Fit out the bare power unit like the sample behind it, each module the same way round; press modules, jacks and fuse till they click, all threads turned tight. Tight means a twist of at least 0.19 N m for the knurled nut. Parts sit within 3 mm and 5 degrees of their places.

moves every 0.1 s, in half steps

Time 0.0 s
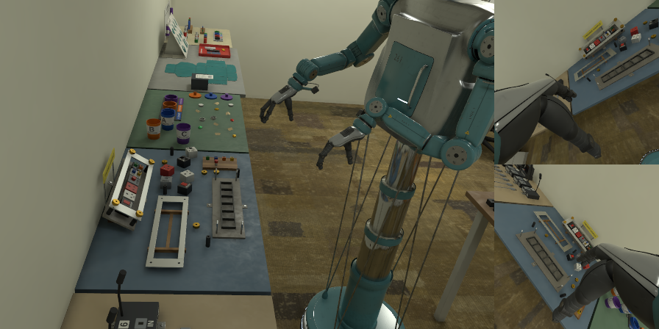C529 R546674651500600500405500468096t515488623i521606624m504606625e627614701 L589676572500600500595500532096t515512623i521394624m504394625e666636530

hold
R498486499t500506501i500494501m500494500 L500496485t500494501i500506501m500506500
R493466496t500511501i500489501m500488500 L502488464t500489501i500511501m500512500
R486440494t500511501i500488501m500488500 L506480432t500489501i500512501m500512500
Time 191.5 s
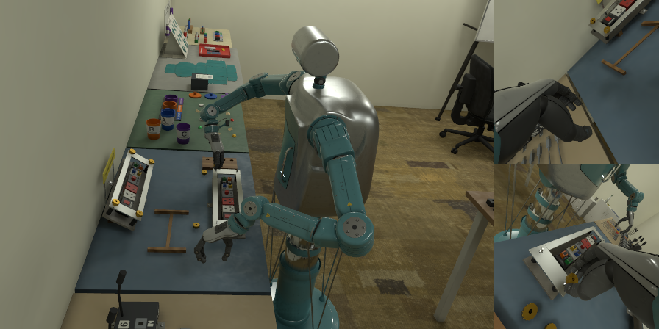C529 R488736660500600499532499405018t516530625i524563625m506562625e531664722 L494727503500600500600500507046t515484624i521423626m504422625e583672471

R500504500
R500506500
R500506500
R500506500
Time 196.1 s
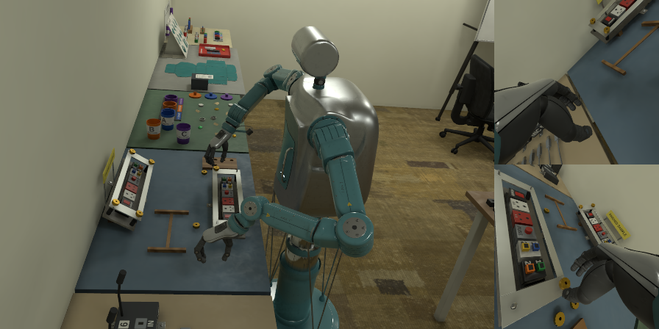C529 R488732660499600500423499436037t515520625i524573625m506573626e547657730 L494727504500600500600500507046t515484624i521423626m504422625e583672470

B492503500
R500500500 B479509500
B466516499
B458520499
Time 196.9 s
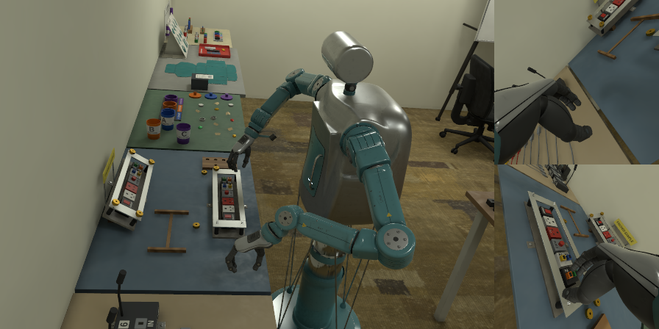C529 R513732652498600500423499436037t515520625i524573625m506573626e571657722 L519727495499600500600501507046t515484624i521423626m504422625e606672462

hold
hold
hold
hold
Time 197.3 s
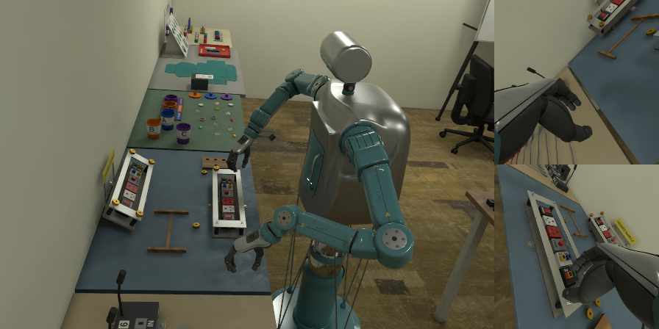C529 R512732652499600500423499436037t515520625i524573625m506573626e571657722 L517727495500600500600500507046t515484624i521423626m504422625e606672462

hold
hold
R490500477500494500500t500498500i500502501m500503500
R476500448500488500500i500502501
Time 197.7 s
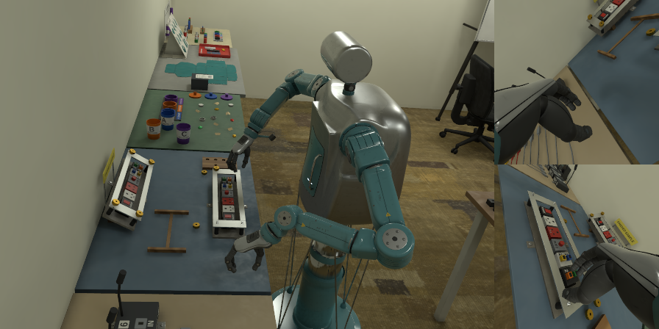C529 R511732650499600500424499435038t515520625i524573625m506573626e570659721 L518727495500600500600500507046t515484624i521423626m504422625e606672462

R458500419500480500500i500502500
R450500396500474500500
R445500381500470500500
R441498377500470500500
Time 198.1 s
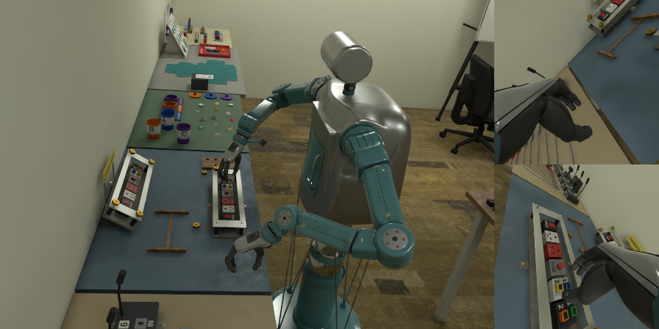C529 R501732630499600500436499423042t515519625i524575625m506575626e554672710 L518727495500600500600500507046t515484624i521423626m504422625e606672462

R439498375500470500500
R441500375500470500500
R441500375500470500500e414512387
R441500377500470500500
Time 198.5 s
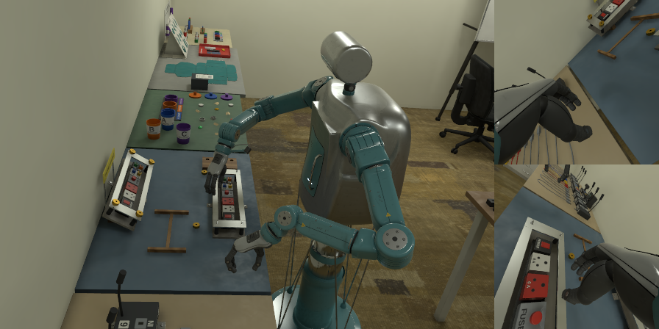C529 R489732604500600500455500411042t515519625i524575625m506575626e535679688 L518727495500600500600500507046t515484624i521423626m504422625e606672462

R441502377500470500500
R445510383500470500500
R455528406498474502500
R467544433498480502500
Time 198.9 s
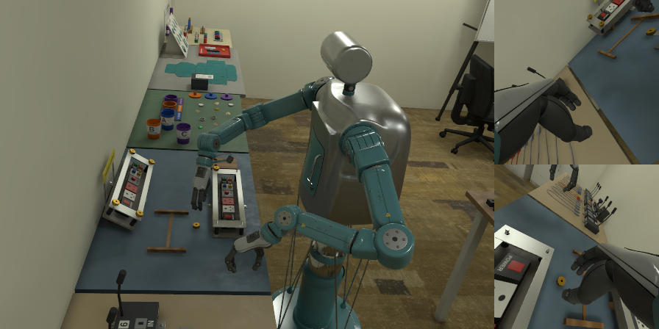C529 R477735581501600500475500403042t515519625i524575625m506575626e524678661 L517727495500600500600500507046t515484624i521423626m504422625e606672462

R483550465500488502500
R493542487500494502500
R500526500
hold
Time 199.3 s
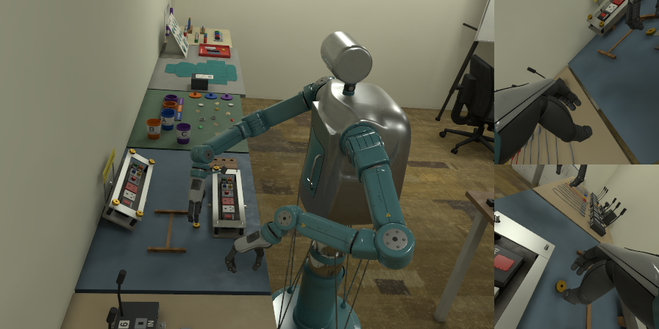C529 R475743576500600500481500402042t515519625i524575625m506575626e524681651 L518727495500600500600500507046t515484624i521423626m504422625e606672462

hold
hold
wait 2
R498502502
hold
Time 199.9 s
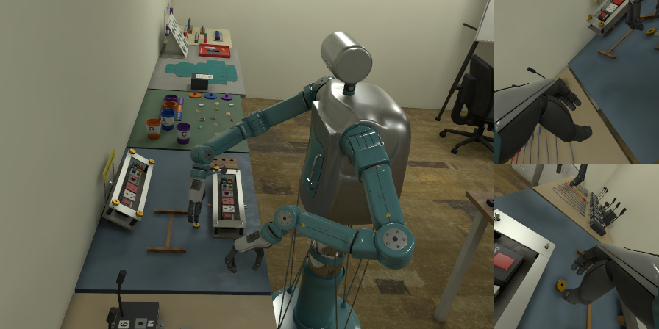C529 R475743576500600500481500402042t515519625i524575625m506575626e525681651 L518727495500600500600500507046t515484624i521423626m504422625e606672462

hold
hold
R500512500t500507500i500495500m500495500
R500528500
R502538498i500495500m500494500
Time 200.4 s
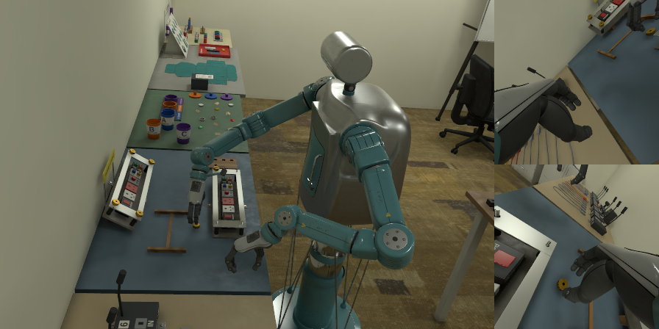C529 R475746576500600500481500402034t515523625i524572625m506572626e525682650 L518727495500600500600500507046t515484624i521423626m504422625e606672462

R502542498t500506500i500495500m500494500
R500534500t500505500i500495500m500494500
R500524500t500505500i500495500m500494500
R500514500t500500499i500495500m500494500
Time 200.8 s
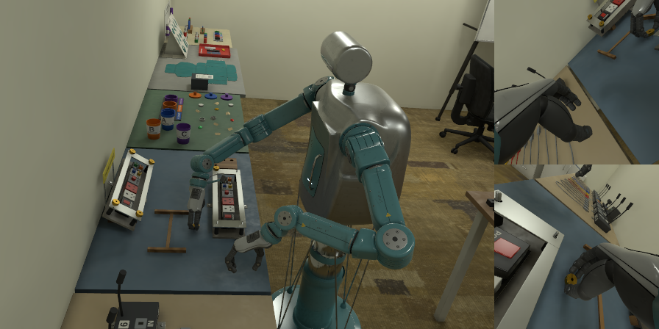C529 R475753576500600500481500402022t515529625i524566625m506565626e527684646 L518727495500600500600500507046t515484624i521423626m504422625e606672462

Ri500495500m500494500
Rt500503499i499499500m500499499
R500500502t501509499i499499500m500499499
Rt501514497i499499499m500499498
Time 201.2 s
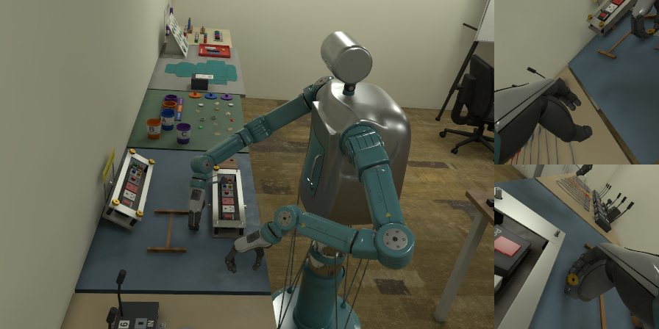C529 R475754576500600500480500402020t515529624i524564626m506563625e527684646 L518727495500600500600500507046t515484624i521423626m504422625e606672462

Rt501513497i499496498m500496498
Ri499494498m500494498
Rt500507499i500495499m500495499
hold
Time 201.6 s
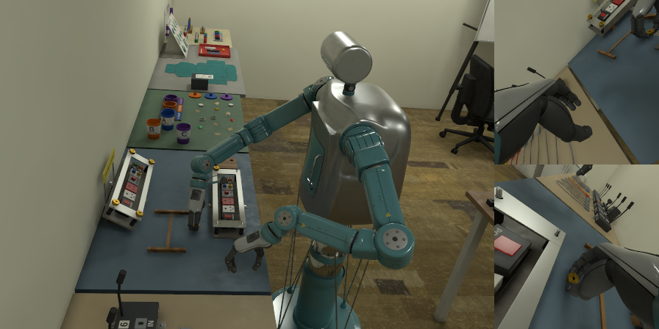C529 R475754576500600500480500402018t515531624i524564625m506563625e527684646 L518727495500600500600500507046t515484624i521423626m504422625e606672462

Rt500507498
Rt500508498i499496499
R500490500
R500472500500498500500
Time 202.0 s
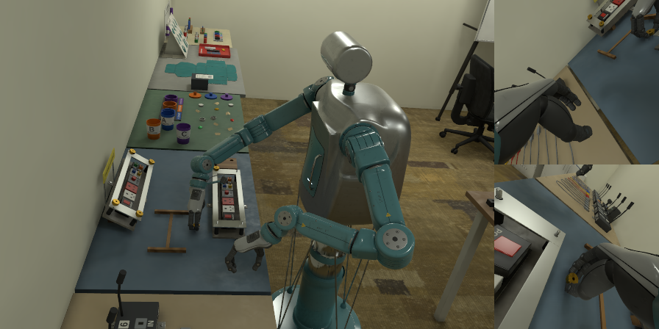C529 R475753576500600500481500402018t515530625i524564626m506563626e527684647 L517727495500600500600500507046t515484624i521423626m504422625e606672462

R502446498500492500500
R510418497500484498500e478466526
R529410486500478498500e480464529
R558422474500476500500e486476525
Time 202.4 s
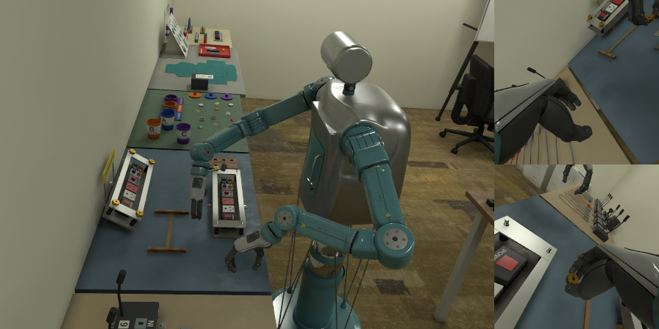C529 R477738575500600500490500400018t515530625i524564626m506563626e523679652 L517727495500600500600500507046t515484624i521423626m504422625e606672462

R577450466500476500500t501509498m500495498
R579480466500480498500t501511497i499495498
R560510475500486498500
R533526486498492498500
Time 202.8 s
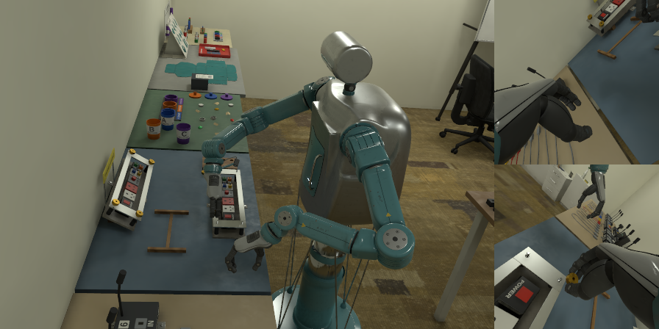C529 R492733568500600500505500400018t515531624i524564625m506563626e524679654 L518727495500600500600500507046t515484624i521423626m504422625e606672462

R512522495498496500500t501509498i499496499
R504512498t500507498m500496498
hold
hold
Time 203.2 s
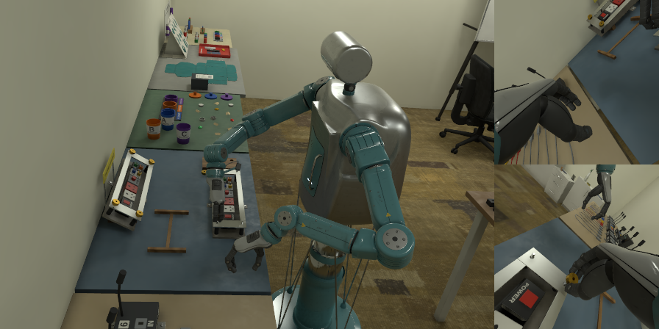C529 R494736568500600499506499400018t515530625i524564625m506563625e525681653 L517727495500600500600500507046t515484624i521423626m504422625e606672462

R500502500i500497499
R500504502500500498500
R500504502
hold
